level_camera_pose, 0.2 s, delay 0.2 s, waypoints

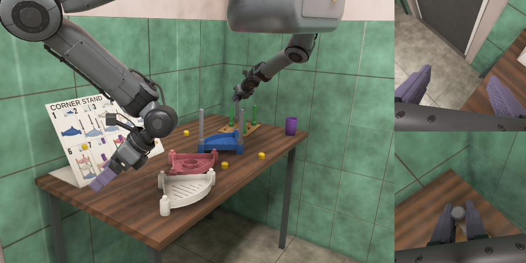R 220 381 1757, -28 63 72, 93 -1 37, 21. L -231 362 747, -72 70 3, 4 0 100, 94. Base. Camera 1245, 0 31 95, 100 -1 0
R555595689472563572593499537021 L442591437428570503504500600094 B500500500

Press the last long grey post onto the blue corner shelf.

R555579686471563572593500538000 L442590437
